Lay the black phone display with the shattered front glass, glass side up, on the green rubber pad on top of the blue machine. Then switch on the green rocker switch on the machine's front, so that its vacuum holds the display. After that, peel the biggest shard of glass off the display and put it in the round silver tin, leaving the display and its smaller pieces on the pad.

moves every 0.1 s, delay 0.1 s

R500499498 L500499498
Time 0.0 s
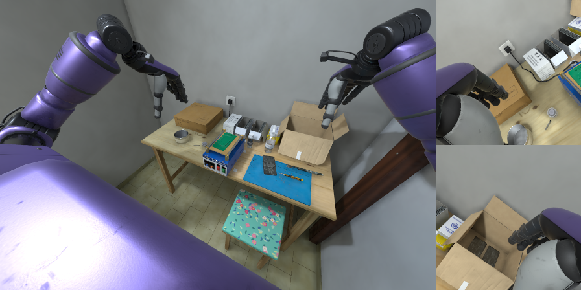C540 R625580404500600500546500589168t526482716i537682718m507683719r478684713l451681680e650575282 L441580426499600500454500411168t526519716i537317718m507317719r478316713l451319680e332572352

Li499500500m500503500
Li497500500m500534497r500518502l500504502
L498500499i493500499m501577474r501572489l503539511
Li492500499m503594433r503603448l510593492
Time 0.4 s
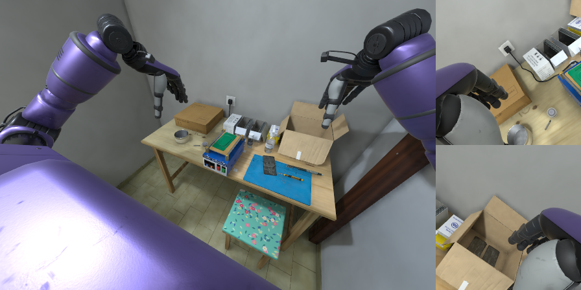C540 R625580404500600500546500589168t526482716i537682718m507683719r478684713l451681680e650575282 L441580426499600500454499411155t526519716i533318718m507356714r478344714l452330685e332572353

Li493500499m503568425r504588407l513606444
Lm503528447r503540419l507565419
Lr502507457l503518436
Lm501502489l500499478
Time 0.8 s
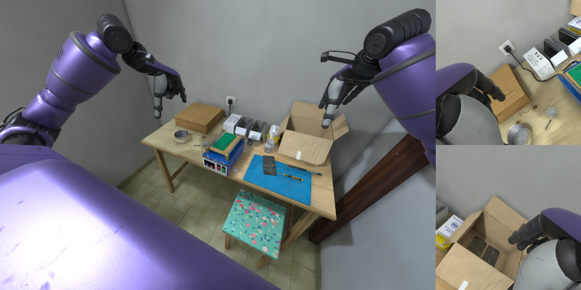C540 R625580404500600500546500589168t526482716i537682718m507683719r478684713l451681680e650575282 L441580426499600500454500411122t526519716i526318717m511424638r482430619l462432613e332572353

R499499499 Lm500500492r501500497l501500497
L501500498t500495501i500512502l501499496
L509501496501503500500t500488501i500519502
L520503494501506500500t500488501i500517501
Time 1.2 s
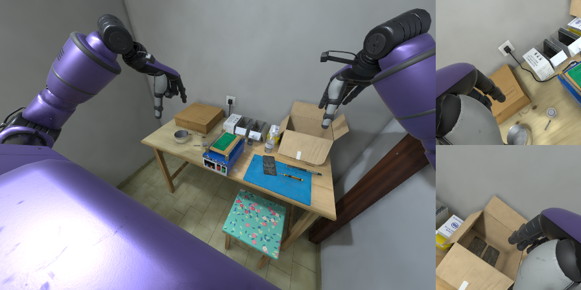C540 R625580404500600500546500589168t526482716i537682718m507683719r478684713l451681680e650575282 L442580426499600500454500411115t526516717i526326719m511424630r483430616l463432607e332572353

L530506493501507501500t500487500i500513500
L536507492501509501500t500487500i500513500
L538507492502510500500t500487500i500514500
L538507491502510499500t500487500i500513500
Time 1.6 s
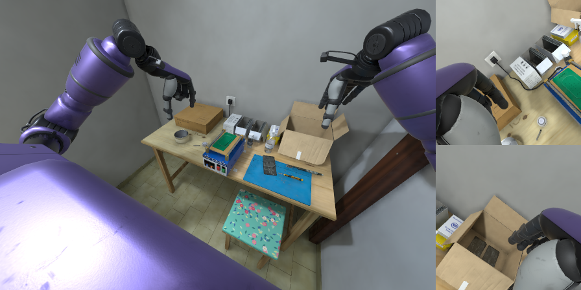C540 R625580404500600500546500589168t526482716i537682718m507683719r478684713l451681680e650576282 L456583423497600501443500418087t527498717i527346719m511424630r483430616l463431605e341577359

L537507491501509499500t500487500i500513500
L537507492501509499500t500488500i500513500
L538507491502510499500t500489500i500512500
L538507491502510499500t500489500i500512493
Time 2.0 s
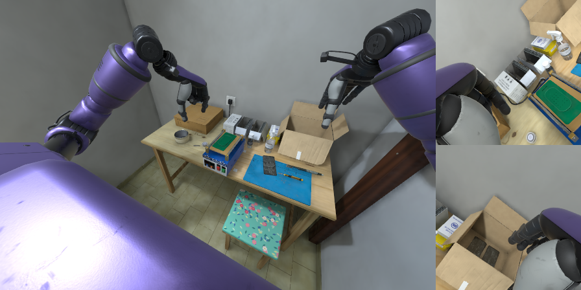C540 R625580404500600500546500589168t526482716i537682718m507683719r478684713l451681680e650575282 L473587420497600503432500427063t527482717i527363719m511424630r483430616l463431605e354582367

L538507491502509499500t499489500i500511487
L538507491502509498500t500490500i500506491
L538507491502510498500t500490494i500503492
L538507491502510499500t500490488
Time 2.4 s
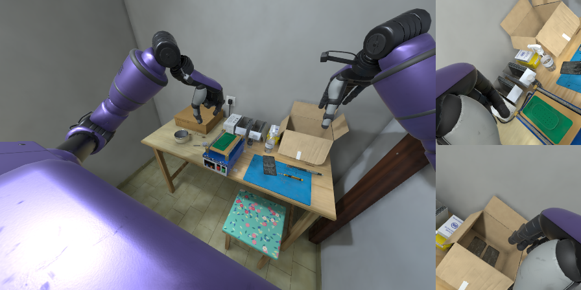C540 R625580404500600500546500589168t526482716i537682718m507683719r478684713l451681680e650575282 L490590417496600506421501438044t526469717i527375708m511424630r483430616l463431605e367586373

L538507491501509499500t501494493i500502497
L538507492501509498500t500494504i501508497m500500497r499499497l500500497
L537507492502510498500t500502504i500501500m500501500r500499500l500500499
L537508491502510498500t500498494i500499501m500500501
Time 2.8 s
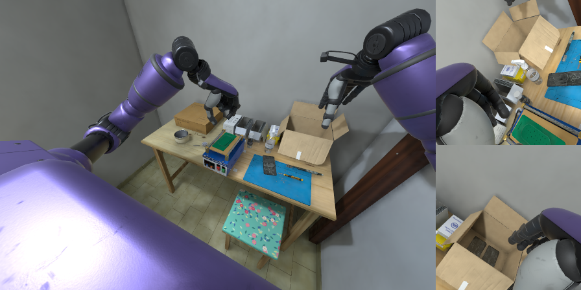C540 R625580404500600500546500589168t526482716i537682718m507683719r478684713l451681680e650576282 L509594414496600508412500453032t527460714i528381703m511424628r483430614l462431603e384590379

L538507491502509498500t500496493i500501500m500500501r500499500l501500500
L538507491502509498500t500489494i501508497m500500495r500500495l501499496
L537507491502509498500t500489497i501511496
L537508492502509498500t500503497i499496501m500500502r500501502l500501502
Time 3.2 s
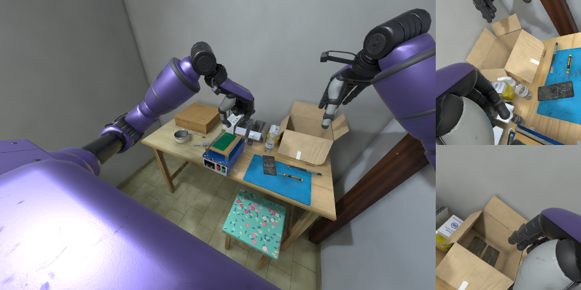C540 R625580404500600500546500589168t526482716i537682718m507683719r478684713l451681680e650575282 L524597411497599509407500464023t527454706i528384702m511424626r483429613l463430601e395591381

L537510492502509498500t500508497m500500504r500500504l500501503
L536513492502509498500
L535516492502509498500m500499501l500500501
L533517492502509498500i500499500
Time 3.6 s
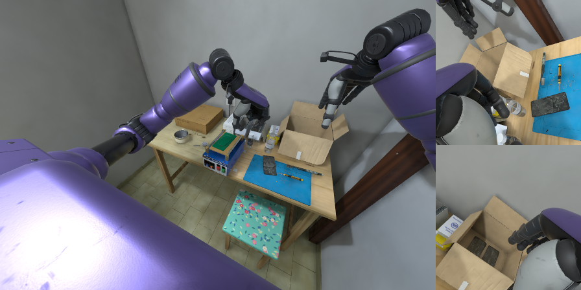C540 R625580404500600500546500589168t526482716i537682718m507683719r478684713l451681680e650576282 L543603407497599512402500480032t527460703i527378704m511424629r483430615l463431604e411593383

L532520492502509498500
L530523493502508497500
L528527494502507498500l501500500
L526528495502507498500
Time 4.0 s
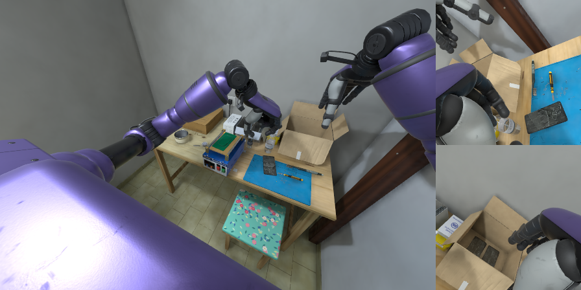C540 R625580404500600500546500589168t526482716i537682718m507683719r478684713l451681680e650575282 L556612405499599514400500492033t527459703i527377704m511424630r483430616l462432604e419596382

L524530495501507497500
L521532495501506497500
L519534495502506498500
L517536495502506498500
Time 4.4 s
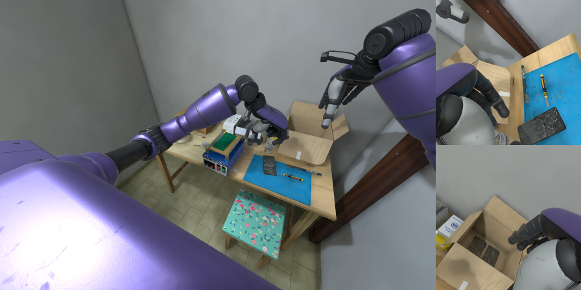C540 R625580404500600500546500589168t526482716i537682718m507683719r478684713l451681680e650575282 L567626403500599515400499504033t527459703i527377704m511424630r483430616l463431604e426602379

L515536496501505498500
L514537497501505498500
L513537497501505498500
L512535497501504498500
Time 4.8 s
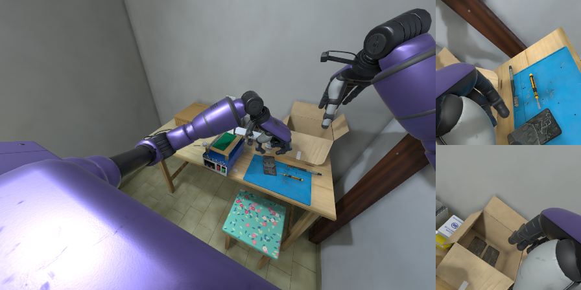C540 R625580404500600500546500589168t526482716i537682718m507683719r478684713l451681680e650575282 L574642401501599516401499513033t527459703i527377704m511424630r483430616l463431604e430608376

L511531497501503498500
L508523498501503498500
L503512499
hold
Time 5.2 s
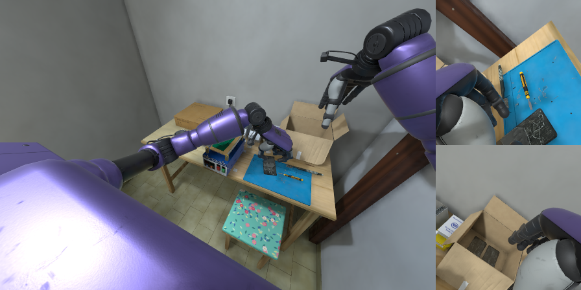C540 R625580404500600500546500589168t526482716i537682718m507683719r478684713l451681680e650575282 L579654400502599516402499519033t527459703i527377704m511424630r483430616l463431604e433613373

hold
hold
hold
hold
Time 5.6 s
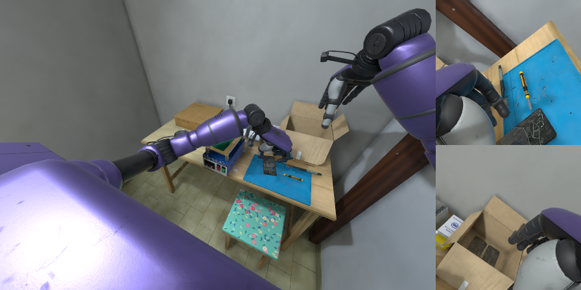C540 R625580404500600500546500589168t526482716i537682718m507683719r478684713l451681680e650575282 L579654401503599517402500519033t527459703i527377704m511424630r483430616l463431604e432614372

L499498499
L498498499
hold
hold
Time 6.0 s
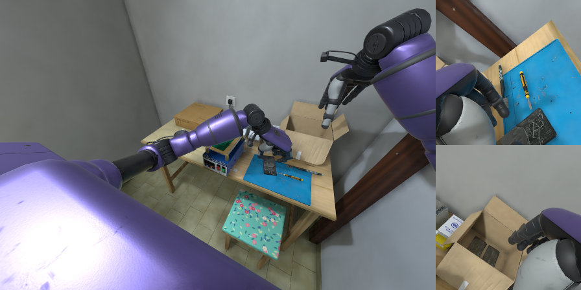C540 R625580404500600500546500589168t526482716i537682718m507683719r478684713l451681680e650575282 L579654401504599517402500518033t527459703i527377704m511424630r483430616l463431604e432614372

L500500499t500500501i500500501
L501507501t499502506i499497507
L501515502t499501506
L500521502
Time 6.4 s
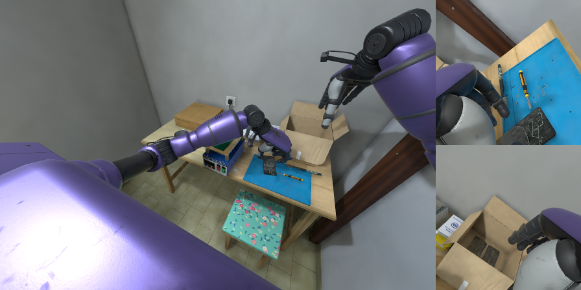C540 R625580404500600500546500589168t526482716i537682718m507683719r478684713l451681680e650575282 L579658401503599516402500519036t526461708i526374710m511424630r483430616l463431604e432615372

L500520500t500502502i500500501
L499514498t500501500
L499509498t500500499
L500506499t500501500
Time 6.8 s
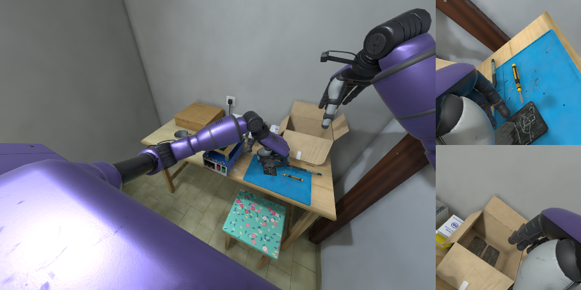C540 R625580404500600500546500589168t526482716i537682718m507683719r478684713l451681680e650575282 L579665402503599516402500519037t527461709i526373711m511424630r483430616l463431604e432618370

L500505499
hold
L499502499
hold
Li500499500
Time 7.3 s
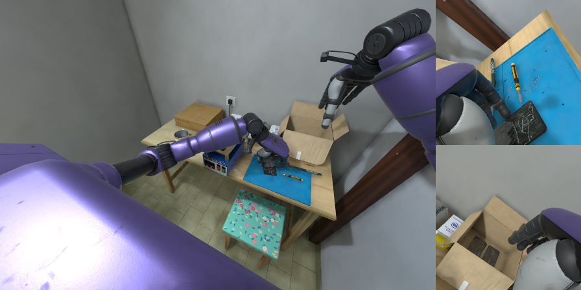C540 R625580404500600500546500589168t526482716i537682718m507683719r478684713l451681680e650575282 L580666402504599517402501518037t527462709i526374711m511424630r483430616l463431604e431619370

Lt500499498i501503492
L499503499501500501500t501495491i501504491
L499504499t501495490i501504491
L500503499500500501500t502496492i500500501
L500502499500500501500t500497499i500503500
